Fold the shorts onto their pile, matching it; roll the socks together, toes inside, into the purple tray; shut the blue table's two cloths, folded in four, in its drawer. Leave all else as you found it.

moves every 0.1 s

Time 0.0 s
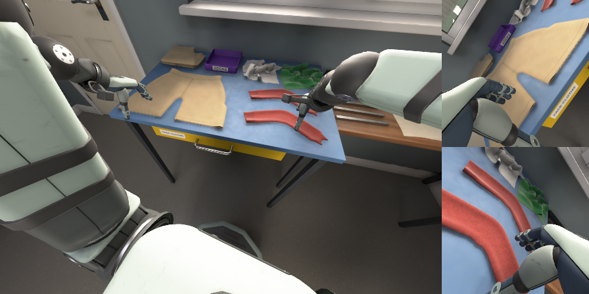C555 R568590341500600500537500593081t513490603i518589604m503590605r489590602e582519257 L439579341500600499462499407081t513510603i518411604m503411605r489410602e466503273 E523555

R500499499 L500499499
R500497499 L500497499
R500491499e500492501 L500491499e500492501
R500483499e500484501 L500482499e501483501
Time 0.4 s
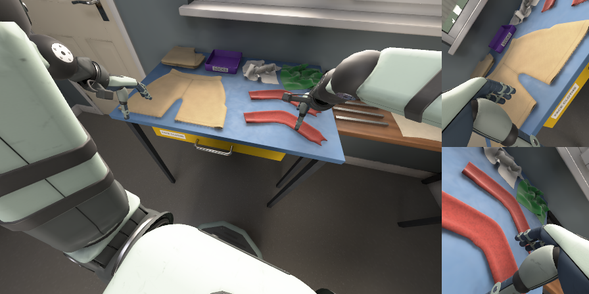C555 R568589341500600500537500593081t513490603i518589604m503590605r489590602e581520257 L439578341500600499462499407081t513510603i518411604m503411605r489410602e466504273 E523555

R500475499e500478500 L500475498e501478500
R500473498e499478499 L500473498e501478498
R500475498e500479500 L501475499e500479499
R500478499e500480501 L501478499e500479501
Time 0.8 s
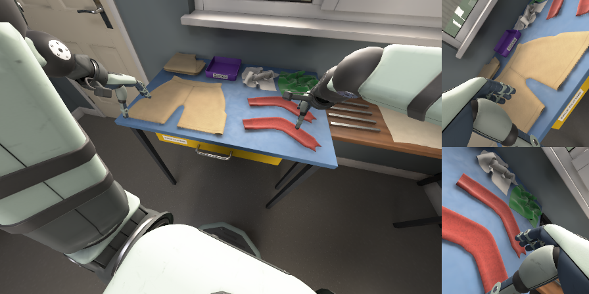C555 R568588341500600500537500593081t513490603i518589604m503590605r489590602e581520256 L439577341500600499462499407081t513510603i518411604m503411605r489410602e466504272 E523555

R501480499e500480501 L500479499e500479502
R501480499e500479501 L500479499e500479502
R500479499e500480501 L500480499e500479502
R500483499e501481503 L500484498e500480504
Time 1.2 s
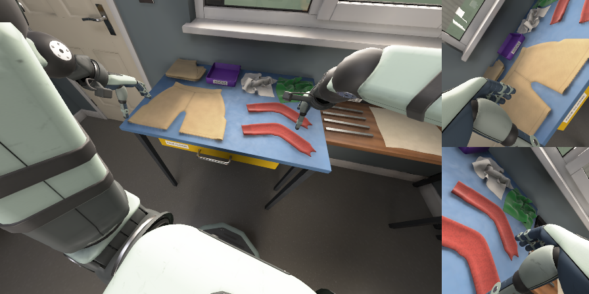C555 R568588341500600500537500593081t513490603i518589604m503590605r489590602e581520256 L439577341500600499462499407081t513510603i518411604m503411605r489410602e466504272 E523555

R500491499e501488503 L500491498e500487504
hold
hold
hold
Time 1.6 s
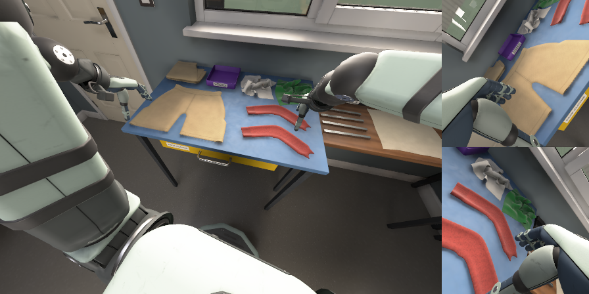C555 R568590341500600500537500593081t513490603i518589604m503590605r489590602e581519257 L439579340500600499462499407081t513510603i518411604m503411605r489410602e465503273 E523555

hold
hold
B502504501
B505511503
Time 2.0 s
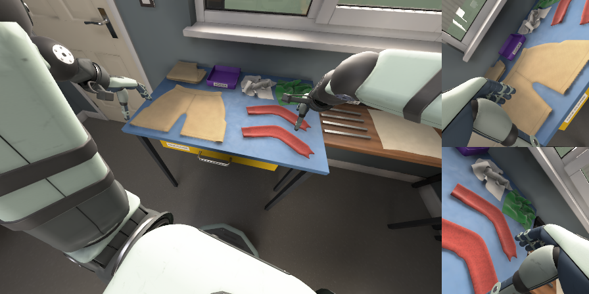C555 R567590342500600500537500593081t513490603i518589604m503590605r489590602e581519257 L439578341500600499462499407081t513510603i518411604m503411605r489410602e465503273 E523555

B510522505
B514532507
B519541510
B522548512
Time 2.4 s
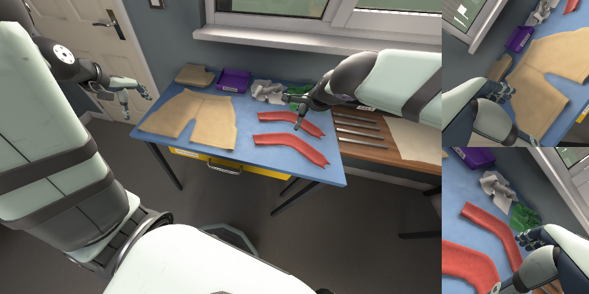C555 R568590342500600500537500593081t513490603i518589604m503590605r489590602e583519255 L439579341500600499462499407081t513510603i518411604m503411605r489410602e467503272 E523555

B525554513
B526559514
B528562515
B529564515
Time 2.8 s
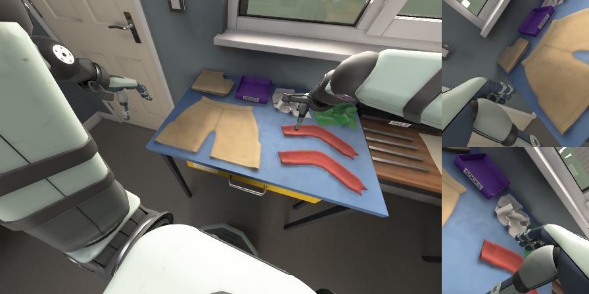C555 R568590341500600500537500593081t513490603i518589604m503590605r489590602e584519254 L439579341500600499462499407081t513510603i518411604m503411605r489410602e468503271 E523555

B529564515
B528562515
B526559515
B524554513
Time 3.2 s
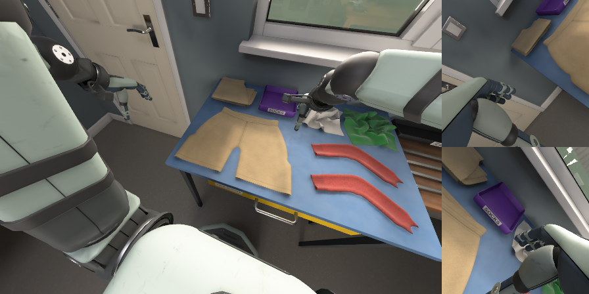C556 R568590341500600500537500593081t513490603i518589604m503590605r489590602e584519253 L439579340500600499462499407081t513510603i518411604m503411605r489410602e468503270 E523555

B522548511
L502498498 B518540510
B514531508
B510522505
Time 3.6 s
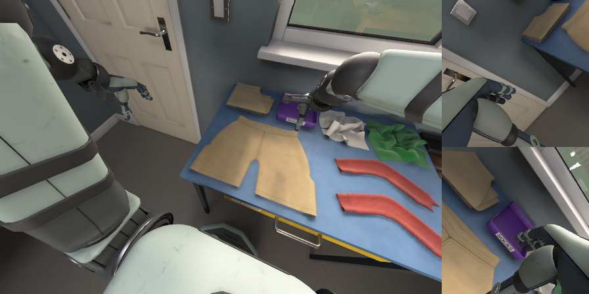C556 R568590341500600500537500593081t513490603i518589604m503590605r489590602e583519254 L440579340500600499462499407081t513510603i518411604m503411605r489410602e468503271 E523555

B506512503
hold
hold
hold
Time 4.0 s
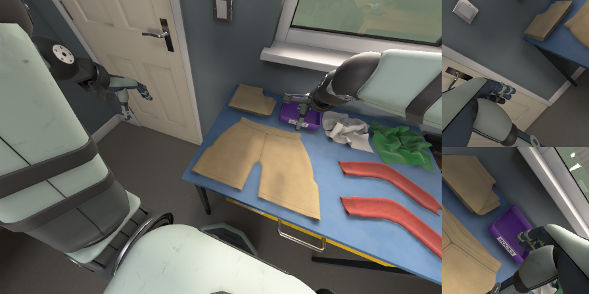C555 R568589341500600500537500593081t513490603i518589604m503590605r489590602e582519257 L439578340500600499462499407081t513510603i518411604m503411605r489410602e466503273 E523555

hold
hold
hold
hold
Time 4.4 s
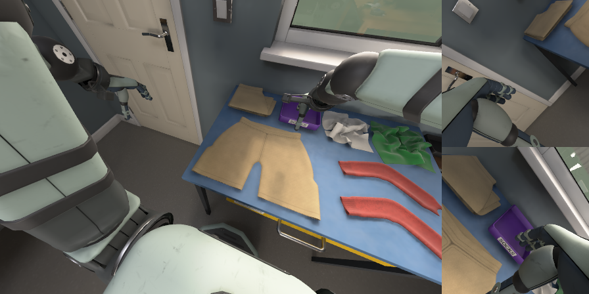C555 R568590341500600500537500593081t513490603i518589604m503590605r489590602e582519257 L439579341500600499462499407081t513510603i518411604m503411605r489410602e466503273 E523555

hold
E498499
E481495
E453487
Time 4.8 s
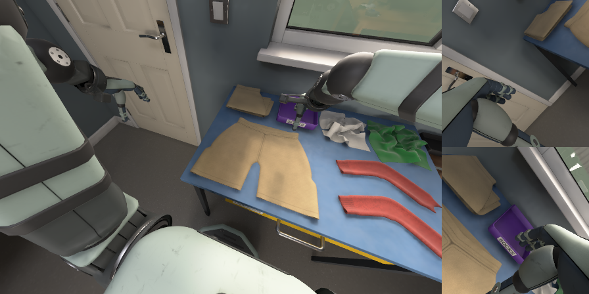C555 R564590343500600500534500594081t513490603i518589604m503590605r489590602e580519259 L435579338500600499465499406081t513510603i518411604m503411605r489410602e464503272 E521555

E426479
E416476
E429479
hold
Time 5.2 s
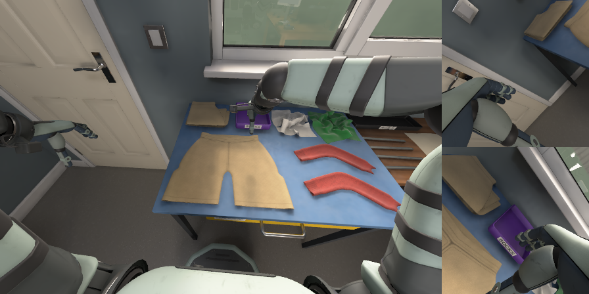C550 R526591356500600500503500600081t513490603i518589604m503590605r489590602e568521281 L406580311500600499496499400081t513510603i518411604m503411605r489410602e454505256 E503549

hold
hold
hold
hold
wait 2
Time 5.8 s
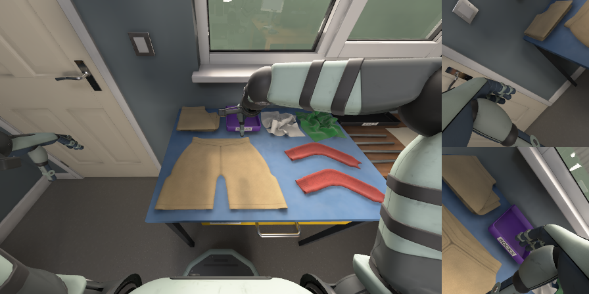C549 R521592356500600500499500600081t513490603i518589604m503590605r489590602e566521284 L402581306500600499501499400081t513510603i518411604m503411605r489410602e453505254 E500549

R496500491500497500500t500503501i500497501m500497500r500497500 L507501506500503500500t500497501i500503501m500503500r500503500e502503510
R491501483500493500500t500506501i500494501m500493500r500493500 L514504514500506500500t500494501i500506501m500507500r500507500e503505515
R486502474500490500500t500509501i500491501m500491500r500491500 L522507523500509500500t500491501i500509501m500509500r500509500
R482503467500487500500t500510500i500490500m500490500r500490500 L528509529500512500500t500490500i500510500m500510500r500510500
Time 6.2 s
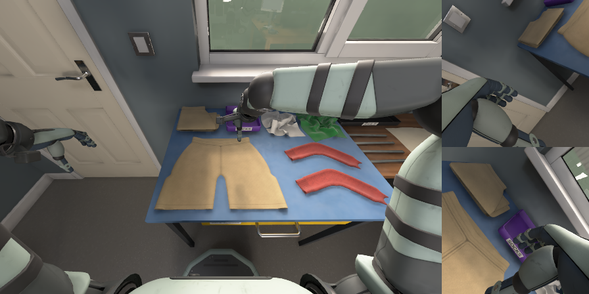C549 R516593348500600500488500599071t513497605i518581606m503582605r490582602e567520282 L409583313500600499491499400071t513503605i518419606m503418605r490418602e454506258 E500549

R479503463500485500500t500511500i500490500m500489500r500490500 L530510532501514500500t500489500i500510500m500511500r500510500
R479504464500485500500t500511500i500490500m500489500r500489500 L530510531501514500500t500489500i500510500m500511500r500511500
R478504466500485500500t500501500i500499500m500496500r500494500 L529510530501513500500t500498500i500501500m500501500r500506500
R478505467500485501500t500509500i500496500m500498500r500494500 L528511529500513500500t500490500i500505500m500502500r500506500
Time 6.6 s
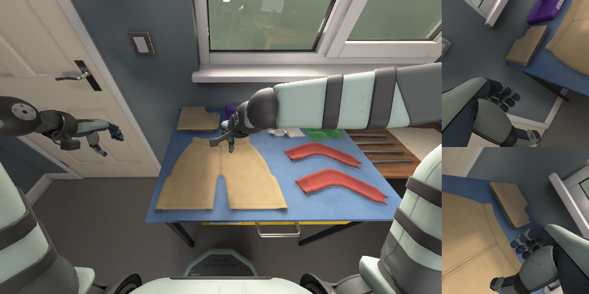C549 R507594334500600501467499594053t513506605i518572606m503571605r490571602e569518278 L421588327500600499471499404053t513493605i518428606m503427605r490429602e455509266 E500549

R478506469499485501500t500501500i500499500m500499500r500499500 L528512528500514500500t500499500i500501500m500502500r500501500
R478506471499485500500t500504500i500496500m500495500r500497500 L528512527501514500500t500496500i500504500m500505500r500503500
R478507472500485500500t500502500i500499500m500499500 L527511525501513500500t500500499i500500499m500502500
R478507473500485500500t501515498i500492499m500496499 L526511523500513500500t501487498i500507499m500503499
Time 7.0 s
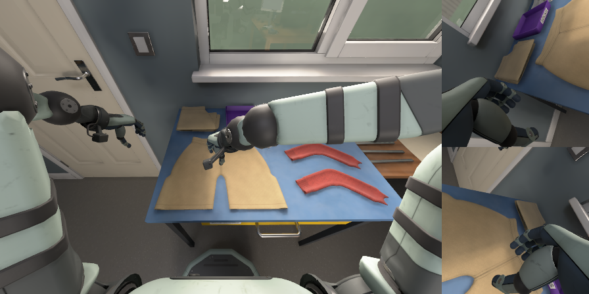C549 R498597322500600500447500585045t513512605i518569606m503569605r490567602e569517277 L432593338500600499453499412044t513488604i518431605m503431605r490432602e454513273 E500549

R478507475500485500500t500500499i500499500m500498500 L526512522500514500500t499500500i500501500m500501500
R478507478500485500500t500504500i500497500m500497500e494505509 L525513522501514500500t500495500i500504500m500503500
R478508481500485500500t499494500i500501500m500500501 L524513520501513500500t499505501i500499501m500501501
R477509482499485500500t500497501 L524512519501513500500t500503500i500499500m500501500
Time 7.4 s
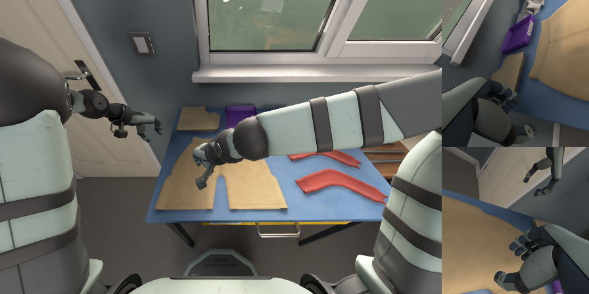C549 R488601313500600500430500571039t513514604i518566605m503567606r490567602e566518280 L442598347500600500437499423039t513485604i518434606m503433605r490433602e453519281 E500549

R477509483500485501500i500501500 L524513517500513500500
R477509483500485501500 L523513516500512500500
R478510484500485500500 L523514516500512500500
R477511485500485500500 L523514516501512500500
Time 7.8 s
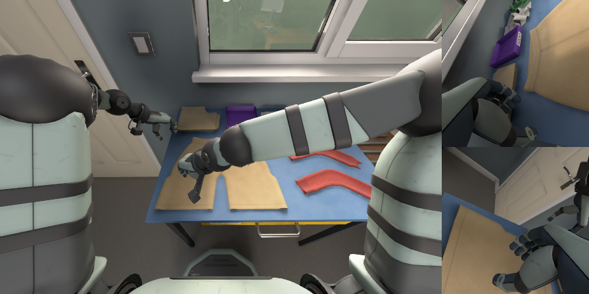C549 R479605307500600500416500554042t513512605i518566605m503567606r490567602e560521283 L452604355500600499424499435042t513488604i518433605m503434605r490433602e452525288 E500549

R477512486500485500500 L522514515501512500500
R477513486500485500500 L522514514500512500500
R477514487500485500500 L522515513500512500500
R477514488500485501500 L521515512500512500500
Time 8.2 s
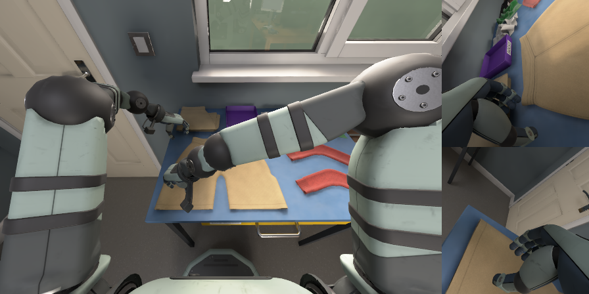C549 R469611301500600500406500535042t513512605i518566605m503567606r490567602e553525287 L461611361500600500414500450042t513488604i518433605m503434605r490433602e451533294 E500549

R477515490500485501500 L520515511500512500500
R477515491500485500500 L520516511500512500500
R477516492500485500500 L520516510501512500500
R477515493500485500500 L519516508501512500500
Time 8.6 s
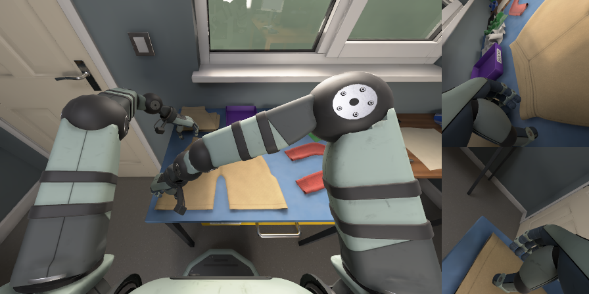C549 R460617298500600500401500516042t513512605i518566605m503567606r490567602e544531291 L468617366500600500407500463042t513488604i518433605m503434605r490433602e449543300 E500549

R481513495500488500500 L516513506500510500500
R487509497500492500500 L511509503500507500500
R494505498500496501500 L506504501
hold
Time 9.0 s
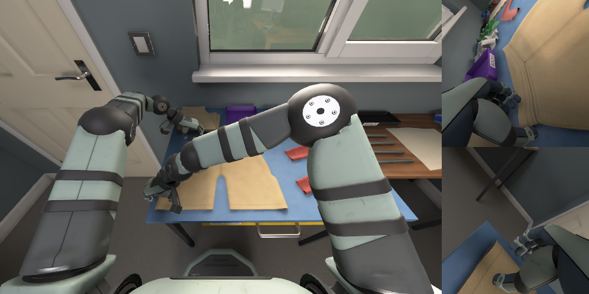C549 R454621297500600500400500503042t513512605i518566605m503567606r490567602e539535293 L473621368500600500404500474042t513488604i518433605m503434605r490433602e448551304 E500549

hold
L501499498
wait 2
L501499497
R501498498
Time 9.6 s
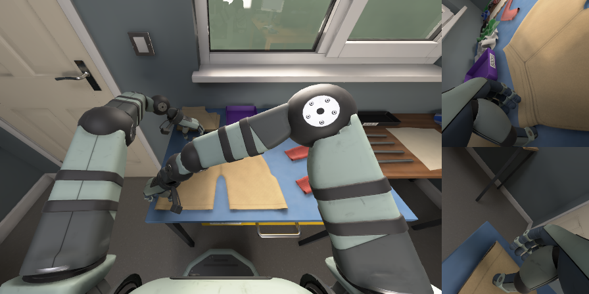C549 R454621297500600500400500503042t513512605i518566605m503567606r490567602e539535293 L473621368500600500404500473042t513488604i518433605m503434605r490433602e448551304 E500549

hold
R501499499 L501499498
hold
hold
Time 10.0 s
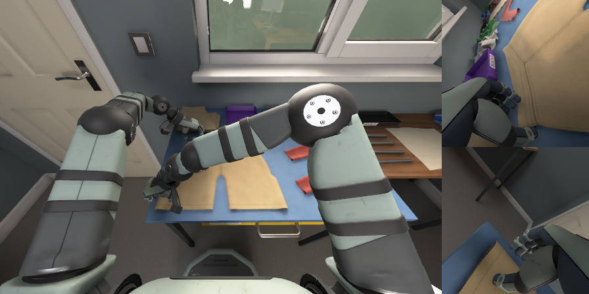C549 R454621297500600500400500503042t513512605i518566605m503567606r490567602e539535293 L473621367500600500404500473042t513488604i518433605m503434605r490433602e448550304 E500549

R500505499 L501505499500501500500
R498510499500499499500 L502510499
R498509500 L502509499
R500503500500500500500
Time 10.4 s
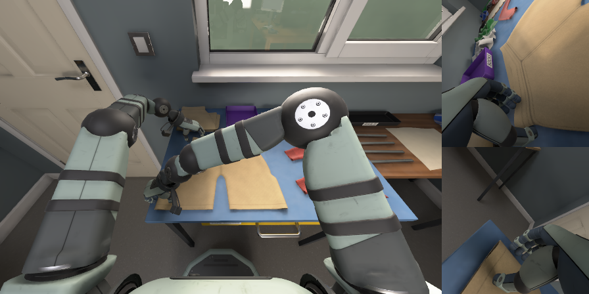C549 R453624297501600500400501502042t513512605i518566605m503567606r490567602e537537294 L473624368500600500403500474042t513488604i518433605m503434605r490433602e448553304 E500549

L501499498
hold
hold
hold
R501500500 L501500499
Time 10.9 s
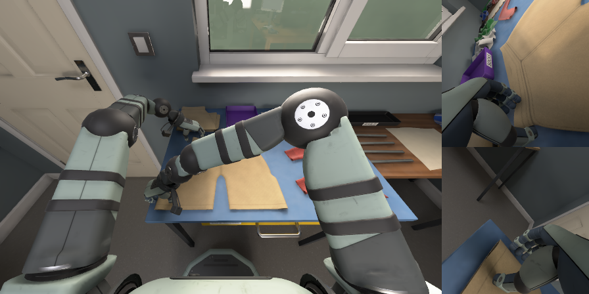C549 R453624297500600500400500503042t513512605i518566605m503567606r490567602e537537294 L473624368500600500403500474042t513488604i518433605m503434605r490433602e448553304 E500549

R501501499 L501501499
R501502499 L501502498
R501503499 L501502498
R501503499 L501502498
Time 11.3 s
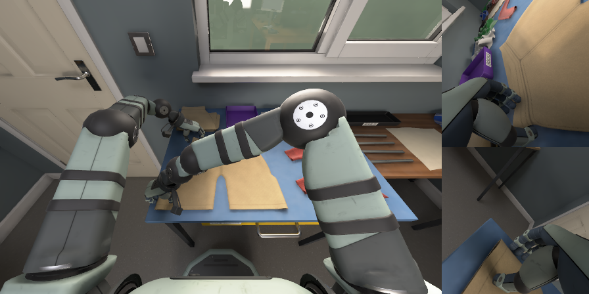C549 R453625297500600500400500503042t513512605i518566605m503567606r490567602e537538294 L473625368500600500403500474042t513488604i518433605m503434605r490433602e448553304 E500549

R501503499 L501502498
R501503499 L501502498
Rt500500499 L501502499
L500502499
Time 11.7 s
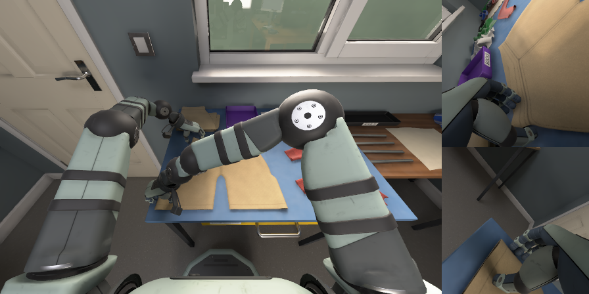C549 R453625297500600500400500503042t513512605i518566605m503567606r490567602e536538295 L473626368500600500403500474042t513488604i518433605m503434605r490433602e448554305 E500549

L500502499
L501502499
Rm500500499 L501502499
hold
Rt500500501
Lm500499501
Rm500500501 Li500500501
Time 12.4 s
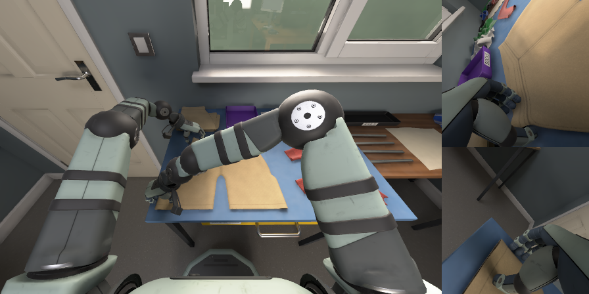C549 R453625298500600500400500503042t513512604i518566605m503567605r490567602e536538295 L473626368501600500403501474041t513488604i518433605m504434605r490433602e448554305 E500549

R501502499
hold
Rt500501500 Lm500498500
Rt500504500i500496500m500496500r500496500 Lt500497500i500504499m500503500r500504500
Rt500505500i500495500m500494500r500495500 Lt500495500i500506499m500505500r500505500
Ri500495500r500495500 Lr500505500
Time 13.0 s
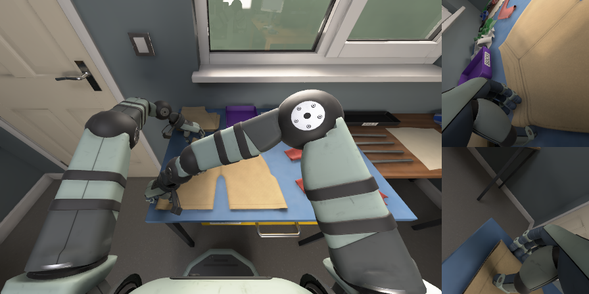C549 R453625298500600500400500503038t513512605i518563605m503563606r490564602e536538295 L473626368501600500403501474037t513485604i518436605m504436605r490436602e448554305 E500549

R501502499t500505500i500495500m500494500r500495500 Lt500496500i500505500m500505500r500505500
Ri500495500m500494500r500495500 Lt500496500i500504500m500505500r500505500
Rt500505500i500495500m500494500r500495500 L499502498i500504500r500505500
Rt500506500i500495500m500494500r500495500 Lt500496500i500504500m500505500r500505500
